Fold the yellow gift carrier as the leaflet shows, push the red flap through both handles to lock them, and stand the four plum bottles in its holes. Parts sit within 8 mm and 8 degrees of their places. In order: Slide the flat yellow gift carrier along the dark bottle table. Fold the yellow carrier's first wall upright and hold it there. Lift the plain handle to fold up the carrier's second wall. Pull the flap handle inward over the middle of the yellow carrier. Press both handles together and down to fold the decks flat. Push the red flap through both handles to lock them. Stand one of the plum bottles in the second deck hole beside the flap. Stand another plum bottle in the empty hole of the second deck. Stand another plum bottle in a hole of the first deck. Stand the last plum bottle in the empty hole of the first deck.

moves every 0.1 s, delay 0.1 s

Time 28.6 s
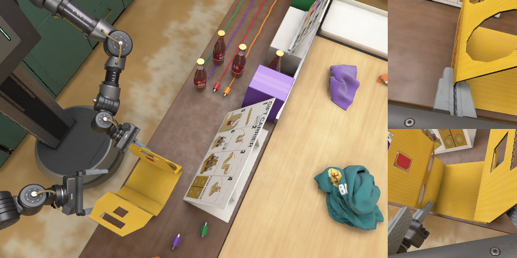C567 R428734298577559525498541409110e324666252 L454775340577550461455500411001e425722432

R518488538e533492514
R519492539e533493516
R520496539e536496519
R520500538500501501500
R520505532496505507500
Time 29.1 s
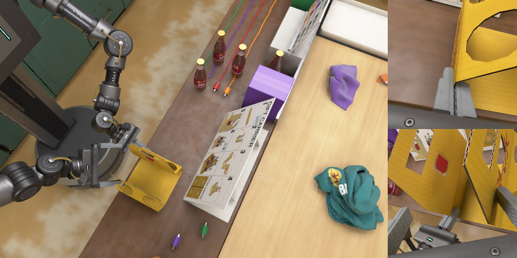C567 R438730318576560525498541409110e341662260 L454775340577550461455500411001e425722432

R520508524491509514500
R520506514488513519500
R520504504487515521500
R519501498487515521500
R516500496488513520500
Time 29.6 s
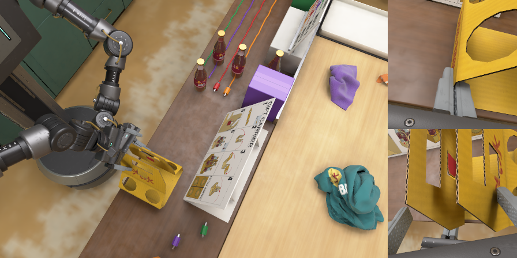C567 R450733327555584496467517407110e372649290 L454775340577550461455500411001e425722432

R512499496490511516500
R508500498493508511500
R504500498496504506500
hold
hold
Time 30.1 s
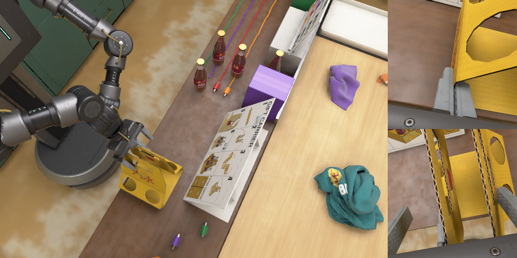C567 R454733326538591481455500411110e381647308 L454775340577550461455500411001e425722432

hold
R500502500500501500460
R500506499500501500460
R499509497500500500460
R497510494500500500460
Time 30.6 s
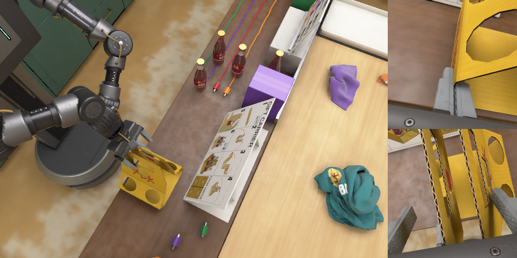C567 R454735325538591480454500411084e381649307 L454775340577550461455500411001e425722432

R496512493500500500460
R496515493500500500460e499506495
R497516494500500500460
R497516495500500500474
R498516496
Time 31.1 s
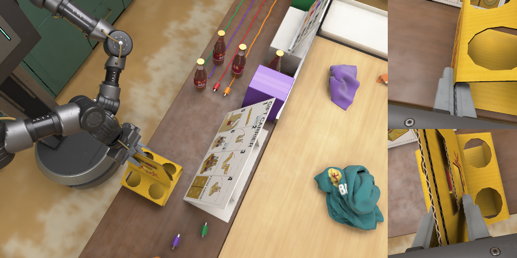C567 R452742321538590480454499411015e381652305 L454775340577550461455500411001e425722432

R498515497
R499514497
R499513498
R500509499
hold
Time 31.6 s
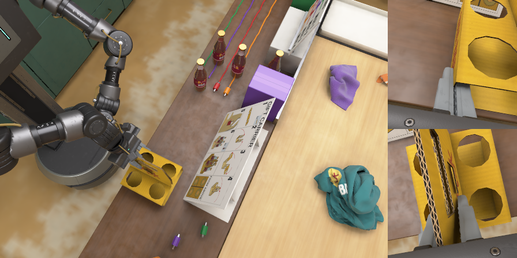C567 R451748320538591480454499411015e381656304 L454775340577550461455500411001e425722432

hold
hold
R500502499500500500485
R499503498
R499504498
R500503499
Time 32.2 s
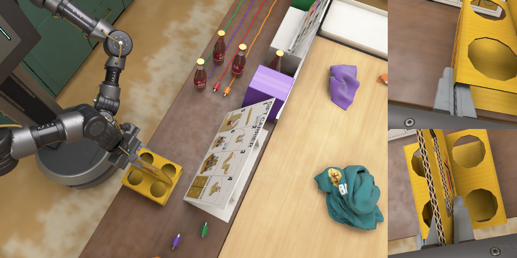C567 R451749319537590480454499411004e381657303 L454775340577550461455500411001e425722432

R500502500
hold
hold
L500500500500500500519
hold
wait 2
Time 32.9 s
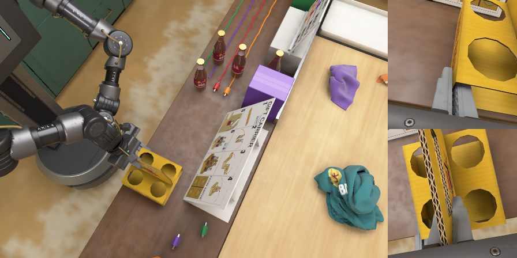C567 R451749319538590480454499411003e381657303 L454775340577550461455500411010e425722432

hold
hold
L496497501
L489492505
L480486510
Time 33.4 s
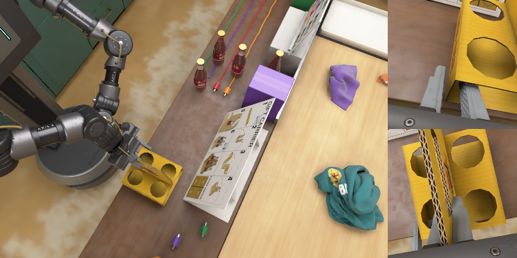C567 R451749319538590480454499411003e381657303 L452774340577550461455500411020e425722432

L473479513
L477477508499507499500
L491477498496517498500
L504478490494524498500
L511478486494528497500
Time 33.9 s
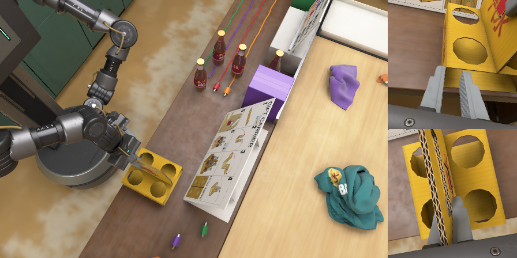C567 R451749319538590480454500411003e381657303 L444761342568546443437498423020e435709439

L515480485493530497500
L518484486493531497500
L521488487493531498500
L522491488494530498500
L521493488494530498500
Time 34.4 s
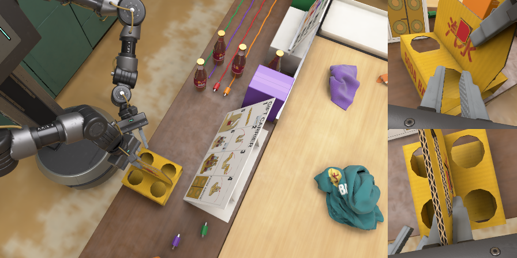C567 R451749319538590480454499411003e381657303 L452754336534535413408495462020e441700451

L520494486494530497500
L517495484494529497500
L513497482494527498500
L507498483495522498500
L502498487497515499500
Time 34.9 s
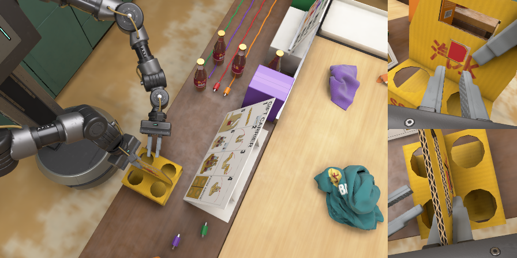C567 R451749319538590480454499411003e381657303 L461751326484524404401499517020e439700438

L499499492498509499500
hold
hold
hold
L499501496500500500480
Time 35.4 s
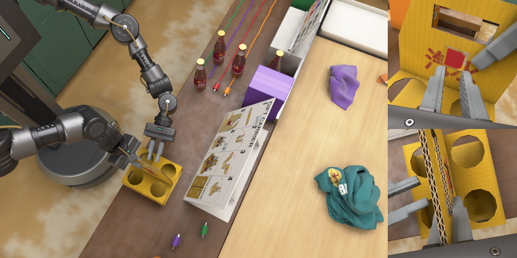C567 R451749319538590480454499411003e381657303 L461751324476522405403500525020e437702433

L497501492
L495501488
L495500486
L495500486
L495500487
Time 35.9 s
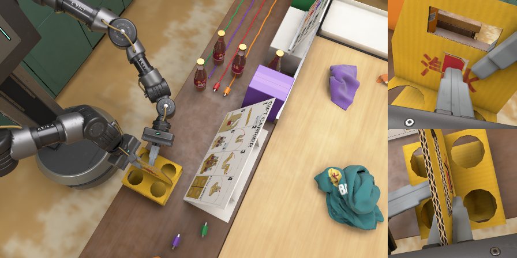C567 R451749319538590480454499411003e381657303 L459751318476522406403500525000e435703427

L496500488
L497500488
L497500487
L497500486
L498500488
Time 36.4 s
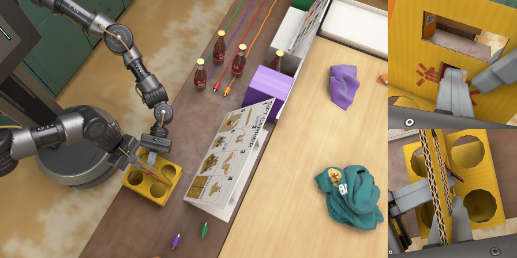C567 R451749319537590479453499412003e380657303 L458751313476522405403500524000e431704422

L499500491
L501499495
L501499497
hold
R500501502501499500500 L501500500
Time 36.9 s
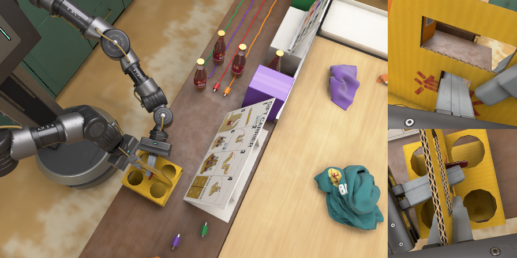C567 R451749319537590480454499411003e381657303 L457751310476522406403500525000e430705418

L502500507
L503500515
L505500522
L508500529
L510500537
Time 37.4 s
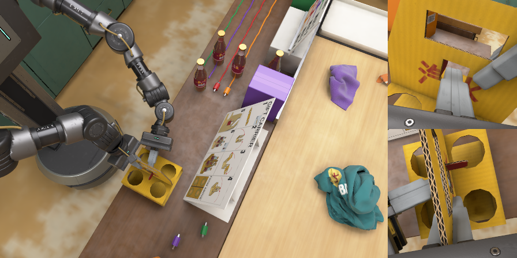C567 R451749319538590480454499411003e380657303 L459751317476522405403501524000e433704424

L510501540
L507501527
L502500509
hold
R500501499
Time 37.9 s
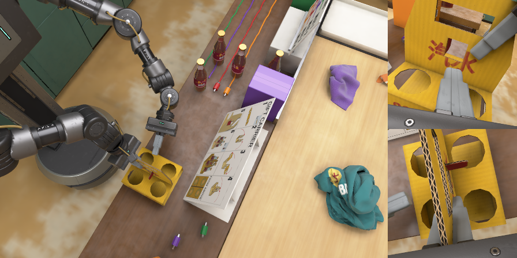C567 R451749320538590480454500411003e380657303 L462751330476522405403500525000e439701438

hold
hold
R500501500500500500540 L501500500500500500540
R500501500500500500540 L500500500500500500540
R500501500500500501540 L500500500500500500540
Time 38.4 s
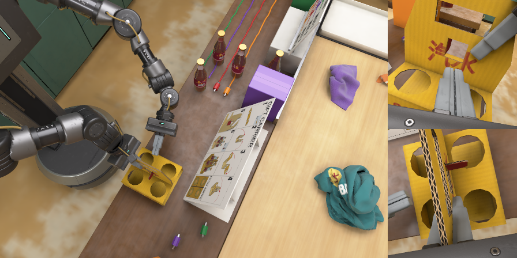C567 R451749319538590480454500411003e380657303 L462751330476522405403500525007e439701438

R500501500500500500540 L500500500500500500540
R501501500500500500539 L500500500500500500529
hold
hold
hold
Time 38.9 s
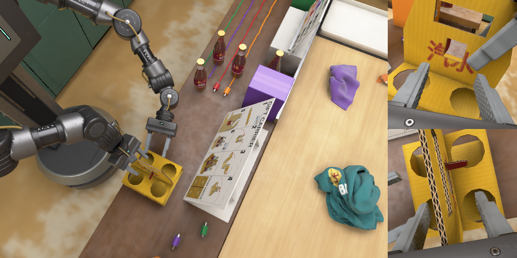C567 R451749319537591481454500411058e381657303 L462751330476522405403500525058e439701438

R496497502 L501499505501498501500
R488492505 L501497514503495502500
R480483509 L501493527505491502500
R472475510500499499500 L501489540508487503500
R464470504499495497500 L500485551510483504500e513461560
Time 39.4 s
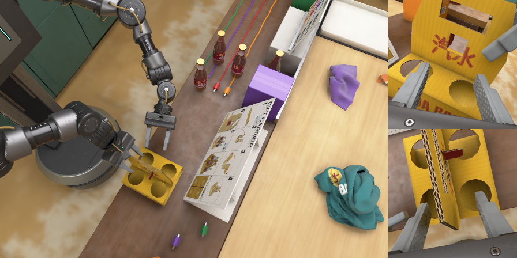C567 R445745322538591481455500411058e379654301 L463749338485527405401497515058e442696447

R460465490499491494500e470468462 L500485558511481505500e507460562
R459465476499488491500e458470451 L499485559511481506500e501464558
R459468465499486490500 L500485559512480506500
R460473458499485490500 L500485560512480506500
R462477453498485490500 L500485561512480505500
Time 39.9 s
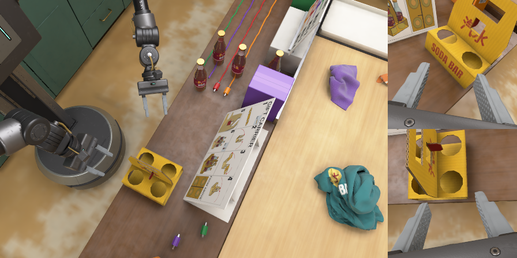C567 R424727312553584487473503404058e361640279 L464741369515546413404488477058e445677479

R462480453498485489500 L500485562512480505500
R460481457498484489500e402522448 L500485561512480506500
R457483463499484489500e398526461 L500485561512480506500
R454485471499485489500 L499484563512480506500e480478534
R459489480499488490500 L499485564513480506500
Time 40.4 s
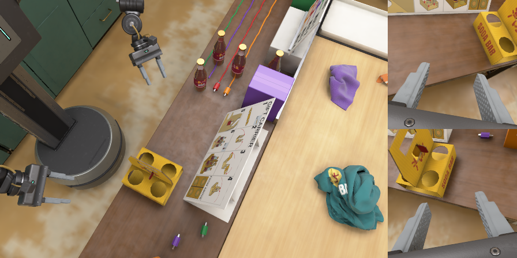C567 R402717290571571503502502400058e313647251 L464733403539565435421488440058e436662504

R471493488499491493500 L500485563513480506500
R484497492499494496500 L502486562512480506500
R495499496 L502488557511481506500
R500500499 L501490547510484505500
L500492533508489503500
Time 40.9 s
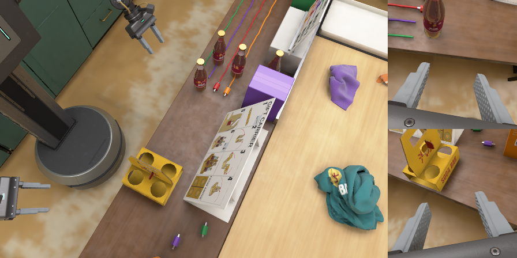C567 R391714285576564510514500401058e284657248 L463725435549580465447496415058e426653518

L500495520505493502500
L500498508
hold
L501501500
hold
